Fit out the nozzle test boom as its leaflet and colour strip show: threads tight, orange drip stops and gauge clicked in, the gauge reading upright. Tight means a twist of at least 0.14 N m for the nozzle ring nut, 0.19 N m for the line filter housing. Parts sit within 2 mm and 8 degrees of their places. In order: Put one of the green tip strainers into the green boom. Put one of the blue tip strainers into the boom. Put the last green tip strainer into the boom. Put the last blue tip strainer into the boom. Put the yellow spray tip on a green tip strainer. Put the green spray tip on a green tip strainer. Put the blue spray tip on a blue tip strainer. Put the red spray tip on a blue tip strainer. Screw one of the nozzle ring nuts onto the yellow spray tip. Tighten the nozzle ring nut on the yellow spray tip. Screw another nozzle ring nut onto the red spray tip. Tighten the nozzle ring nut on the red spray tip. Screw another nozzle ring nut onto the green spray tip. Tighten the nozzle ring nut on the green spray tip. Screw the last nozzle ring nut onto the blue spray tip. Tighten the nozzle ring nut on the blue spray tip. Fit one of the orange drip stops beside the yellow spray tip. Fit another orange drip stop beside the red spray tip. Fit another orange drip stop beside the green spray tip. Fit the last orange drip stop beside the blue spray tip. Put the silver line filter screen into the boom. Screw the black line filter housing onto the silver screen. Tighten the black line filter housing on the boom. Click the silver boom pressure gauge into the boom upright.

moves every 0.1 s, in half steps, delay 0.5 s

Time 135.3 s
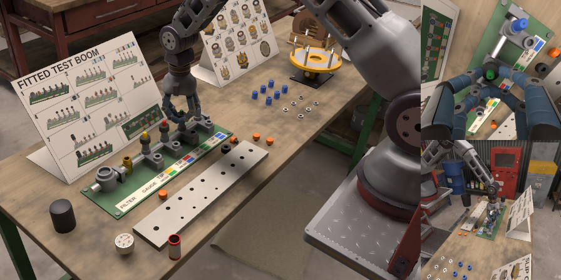C537 R482671500500600500594500466022t518481646i518519646m482504641r482494642e533541458

R518500503498382501500t500498500i500502500m500502500r500498500
R517498507499382503500t500493500i500506500m500510501r500490501
R516498510501382502500t500492500m500516503r500487503
R512500513500382500500t500495500i500503500m500516503r500487503
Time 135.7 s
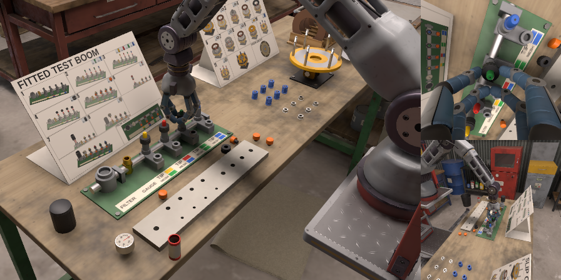C537 R483671500501600501600499491027t518479646i518521646m482506642r482492642e533541458

R509502514500382500500t500500501m500511503r500491503
R503502518498384501500t500503501m500506502
R502500518500384500500m500503501r500497501
R497500518500382500500
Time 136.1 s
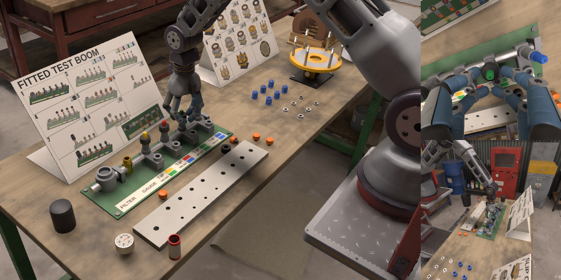C537 R486671501500600500570500571037t518473646i518525646m482514643r482484644e535539459

R493498517500382500500m500501500
R490500516498382501500r500499500
R487500512498382501500m500501500
R486502509500384500500
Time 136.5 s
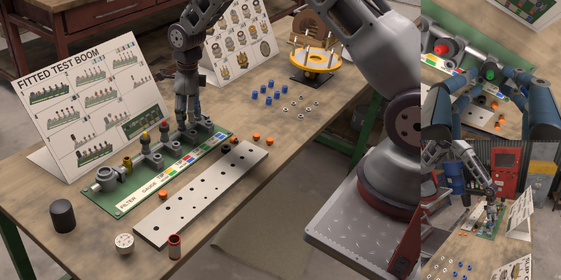C537 R488671505500600501480499598037t518474647i518526646m482525646r482475646e536540461

R483500505500384500500
R482498502500382500500
R483500499499382503500t500502500i500499500m500499500r500501500
R484500495498382501500t500506500i500495500m500495500r500505500
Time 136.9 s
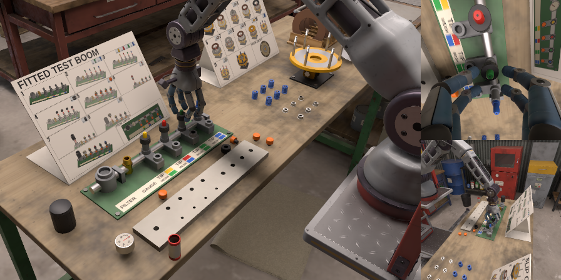C537 R486671508500600500417500556037t518474647i518526646m482525646r482474646e535543463

R485502492500390500500t500509500i500492500m500492500r500508500
R489500493500428500500t500506500i500490500m500489500r500511500
R497500497500470500500t500501499i500496500m500496500r500505500
R500500500500496500500t500500499i500501500m500495500r500505500
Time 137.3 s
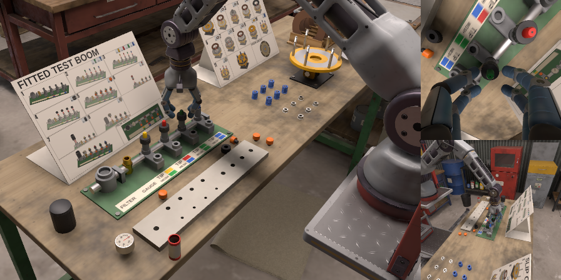C537 R482671509500600500404500473036t518474647i518526646m482526646r482474646e534544463

R503500501500512500500t500510497i500489496m500492497r500508497
R506500505500554500500t500523491i500471487m500475487r500525487
R513500507500594500500t500533484i500457475m500463476r500537476
R516500505500614500500t500535480i500455471m500468477r500532476
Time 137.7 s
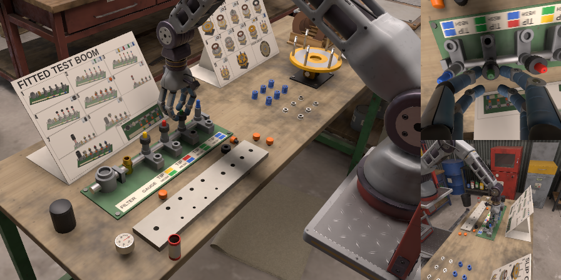C537 R480671507500600500432500427027t518479647i518521647m482517646r482484647e532545462

R518500503502618499500t500534481i500455471m500470480r500530479
R516500499502618499500
R515500495500618500500
R515500493500620500500
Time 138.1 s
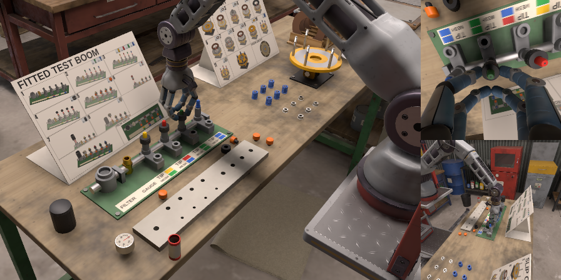C537 R481671508500600500410500456023t518481647i518520646m482505641r482495641e533545462

R512500490500620500500
R508500487500618500500
R506500486502618499500
R502500485502618499500
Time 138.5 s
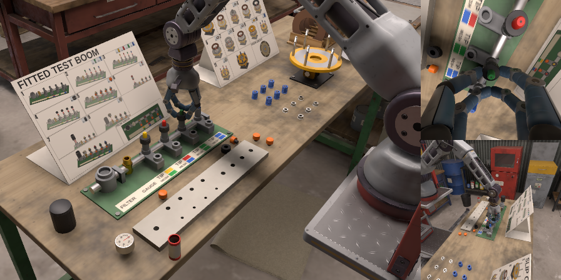C537 R485672508500600500409500541022t518482646i518519646m482505641r482495641e535543463

R499500484500618500500
R493500485500620500500
R491500486502620499500
R488500489502618499500
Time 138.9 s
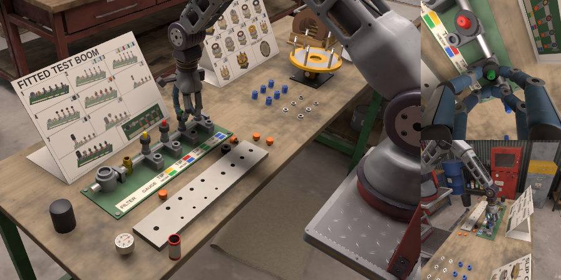C537 R488672505500600500484500599022t518482646i518519646m482505641r482495641e536541461

R486500490500618500500
R484500495500618500500
R482500497500620500500
R482500502502620499500
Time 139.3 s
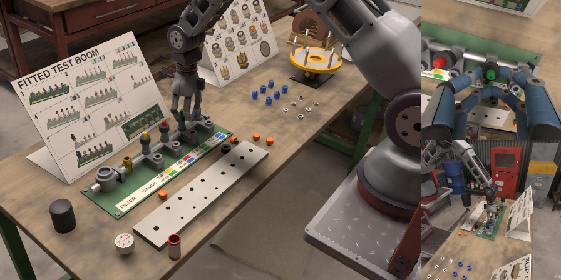C537 R487672501500600500558500582022t518482646i518519646m482505641r482495641e535540459

R485500505501610497500
R491500505500568500500
R497500503500526500500
hold
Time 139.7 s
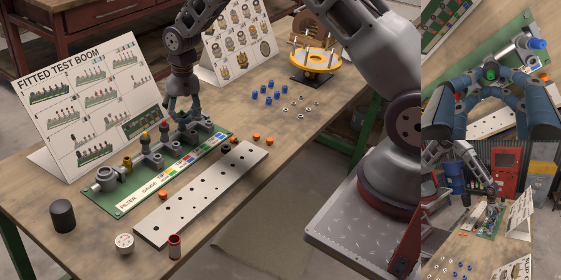C537 R483672500500600500600500507022t518482646i518519646m482505641r482495641e533540458

hold
R502500499500496500500t501526488i499464481m500477486r500523486
R504500499500486500500t500509497i500486496m500491496r500509496
R508500500500450500500t499500500i500500501m500500501r500501500
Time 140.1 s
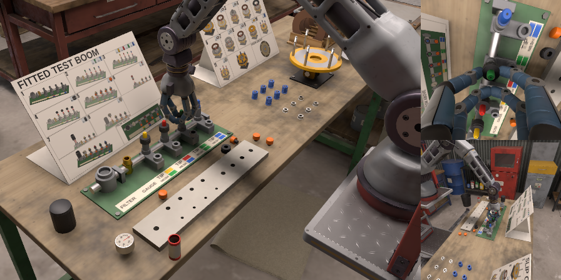C537 R481672500500600500590500456022t518482646i518520646m482505641r482495641e532542458

R515500500500412500500t499500500i500501500m500501500r500500499
R517500501500392500500t500500499r500500499
R517500501500390500500t500500499i500500499m500500499r500500499
R516500503498390501500t500498499i500503499m500502499r500498499
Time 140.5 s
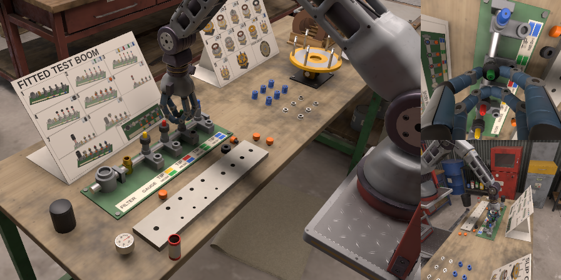C537 R481672500500600500591500459023t518481647i518520646m482505642r482495642e532542458

R515500508498388501500t500494500i500506500m500510502r500490502
R512500513500388500500t501493500i500506500m500515503r500485503
R509500514500390500500t501496500i500503500m500514504r500486504
R505500515500390500500t501500500m500510503r500490503
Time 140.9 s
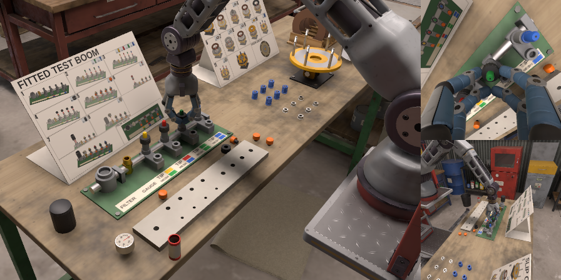C537 R485672500500600501592500540028t518478646i518522647m482507642r482493642e534540459

R503500516500390500500i500499500m500506502r500494502
R501500516500390500500
R497500516498390501500
R492500515498388501500r500499500
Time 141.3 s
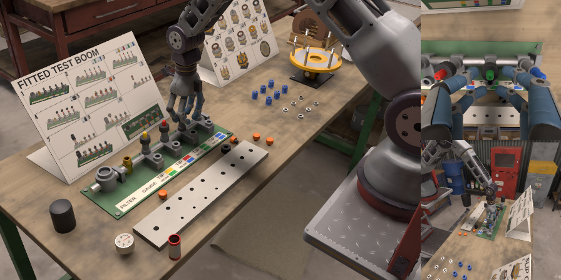C537 R487672503500600500533500594039t518472646i518527646m482521645r482479645e535540460

R490500514500388500500
R487500512500390500500
R486500509498390501500t500501500i500499500m500498500r500501500
R485500505498390501500t500505500i500495500m500495500r500505500
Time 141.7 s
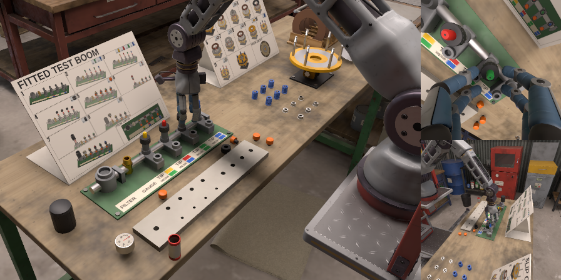C537 R487672506500600500453500588037t519474646i518526646m482525647r482475646e536541462

R484500503501396502500t500508500i500492500m500491500r500509500
R490500501501432502500t500510500i500490500m500495500r500510500
R496500499500472500500t500499500i500496500m500495500r500505500
Rt500501500i500499500
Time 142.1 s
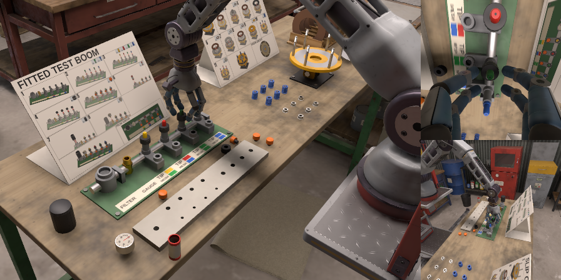C537 R484672509500600500403500525036t519474646i518526646m482525647r482475646e535544463

R502502499500510500500t500514495i500481493m500482493r500516493
R508502500500548500500t500528488i500466482m500467482r500532482
R512500498500584500500t500535481i500455471m500460472r500539473
R514500498500598500500t500533481m500470478r500530479
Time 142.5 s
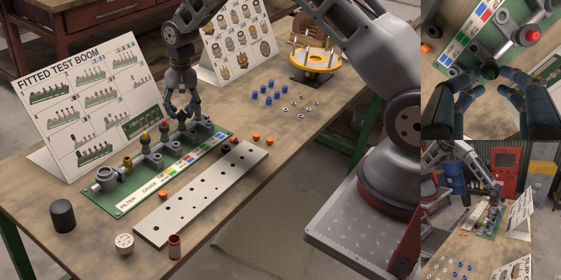C537 R482672509500600500401500484026t519479647i518521647m482518647r482484647e534544463

R513500494500602500500t500534481i500455471m500469478r500530479
R512498492502604499500m500470479
R510498491502604499500
R507500487500602500500
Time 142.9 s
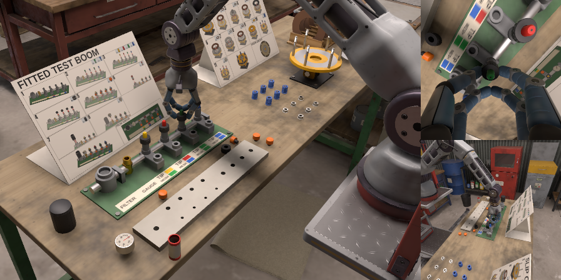C537 R484672509500600500403500526022t519481646i518519646m482505641r482495641e534544463

R504500486500602500500
R502498485500604500500
R500498485500604500500
R496498487500604500500
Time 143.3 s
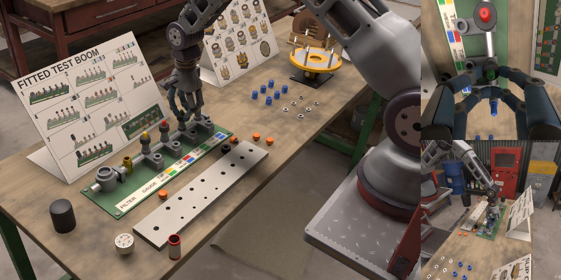C537 R487672507500600501440500580022t519481646i518519646m482505641r482495641e535542462

R492500488502602499500
R490500488502602499500
R489498491500602500500
R487498493500592500500
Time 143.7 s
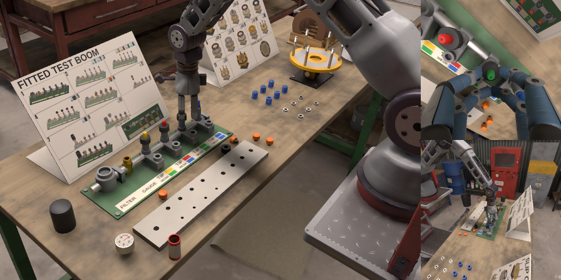C537 R488672503500600500521500598022t519481646i518519646m482505641r482495641e536540461

R488500495500582500500
R491500497500574500500
R491498499502564499500
R496498499502538499500
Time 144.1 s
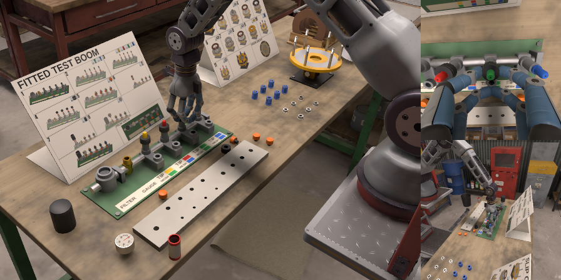C537 R486672500500600500582500557022t518481646i518519646m482505641r482495641e534540459

R499500496500514500500
hold
hold
R501498496t500526488i500464481m500476485r500524486
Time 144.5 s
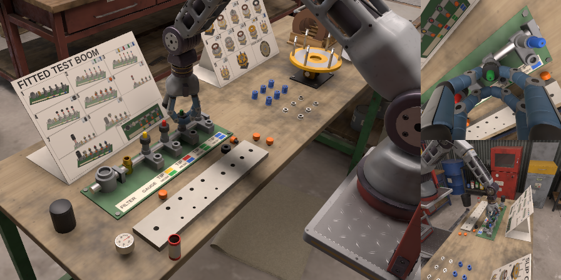C537 R484672500500600501599500511021t518482646i518519646m482505641r482495641e533541459

Rt500509497i500486496m500491496r500509496
Rt500499500i500500501m500500501r500501500
R501496496i500501500m500501500r500500499
R503482497500494500500r500500499
R503466497500482500500t500500499i500500499m500500499r500500499
R511460495500454500500t500498499i500501499m500502499r500498500
R517464493500426500500t500498500i500501500m500505501r500494502
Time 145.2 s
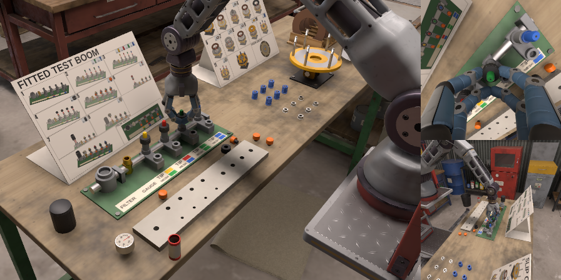C537 R483672500500600501600500509025t518480647i518521647m482506643r482494642e533541459

R522472491498406501500t500495500i500504500m500513503r500487503
R522484489497396499500t500492501i500507500m500517504r500483504
R524492488500394500500t501491501i500509500m500517503r500483503
R524494488500392500500t501495501i500506500m500512502r500488502
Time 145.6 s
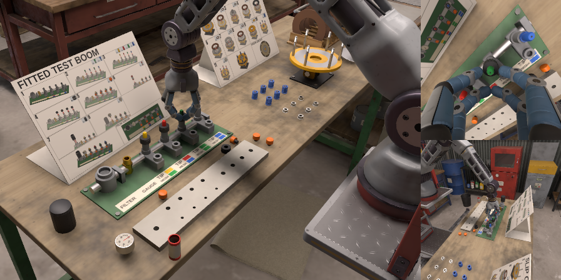C537 R484666499500600501597500525026t518479646i518521646m482508642r482493642e536536457

R526498488500392500500
R524504488500392500500
R524510490498392501500
R524520490498394501500m500501500r500499500
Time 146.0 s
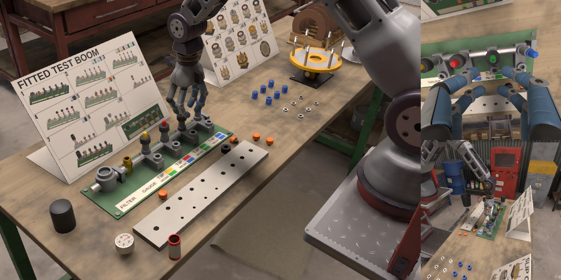C537 R489662497500600500554500584041t518471647i518527646m482523646r482477646e539531455

R524526488500396500500
R524528488500396500500
R524530488500396500500
R524530488500396500500
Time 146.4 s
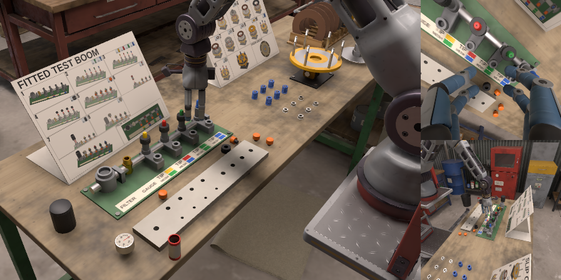C537 R494662494500600500477500597045t519469647i518530647m482530647r482470647e542529454

R522528489500394500500
R522530489500396500500
R522532489500396500500
R524534488500398500500
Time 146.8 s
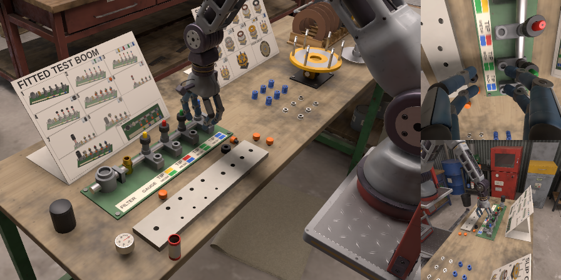C537 R500669492500600500415500553045t519469647i518530647m482530647r482470647e542530455

R522534491500404500500
R520532492500414500500
R515528493500432500500
R511520495499450498500
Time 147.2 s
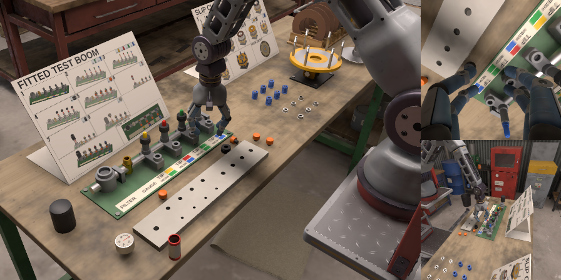C537 R504675490500600501402500478045t519469647i518530647m482530647r482470646e541532457

R505510496499472498500
hold
hold
R500510500
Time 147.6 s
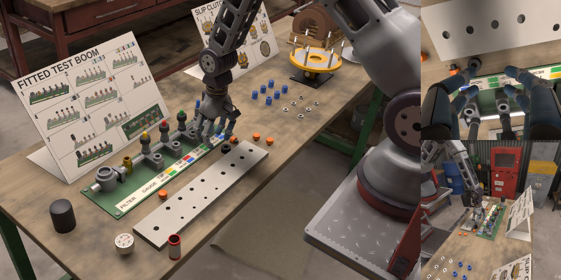C537 R509682488500600500434500425045t519469647i518530647m482530647r482470647e539535459

R500520500
R500520500
R500514500
R500512500
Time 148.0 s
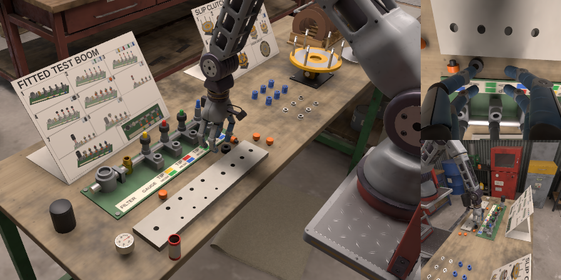C537 R509683487500600500444500417045t519469647i518530647m482530647r482470647e539536460

R498510501
R494506502
R490504503
R487504504t499500500
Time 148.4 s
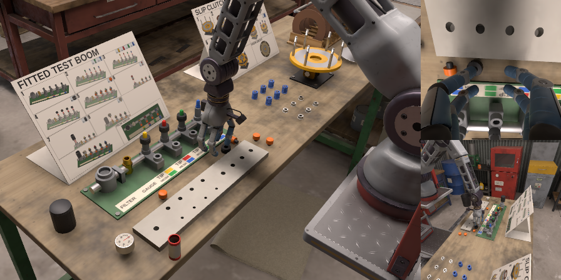C537 R509687487501600500444500417045t519469647i518530647m482530647r482470647e537539461

R487504504
R487504504
R487502504
R487502504t499500500
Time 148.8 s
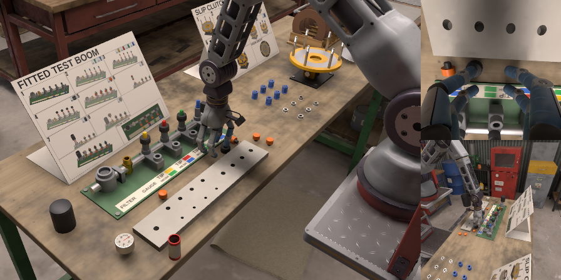C537 R508688488501600500444501417045t519469647i518530647m482530647r482470647e537540461

R488502502
R490500501
R494494502
R500486500
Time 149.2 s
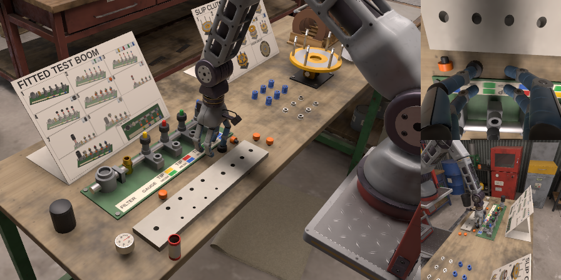C537 R506688489501600501443501418045t519469647i518530647m482530647r482470647e536541461

R502478499t501500500
R505480503
R514486504
R532490509
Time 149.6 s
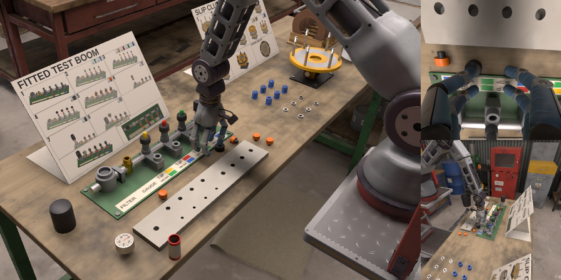C537 R504688489501600500443501418045t518469646i518530647m482530647r482470646e535541461

R546494513
R542500514
R530504508
R514502504
